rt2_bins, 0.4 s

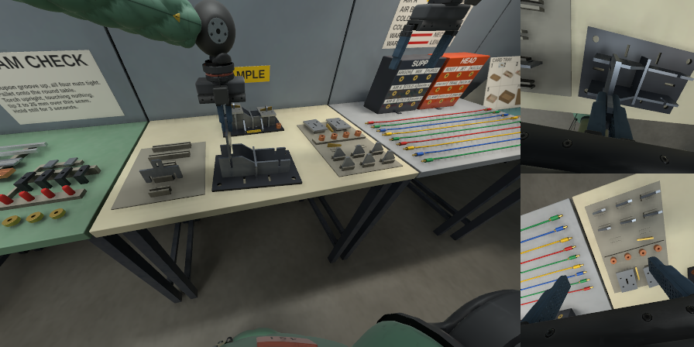R 643 -534 290, 0 0 -100, 0 100 0, 110. L 600 6 161, -1 0 -100, -4 -100 0, 6. Camera 143 -16 389, 73 -11 -67, -16 -99 0

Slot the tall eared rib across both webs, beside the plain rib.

0 128 128 128 128 128 128 0 129 128 122 128 128 128 255
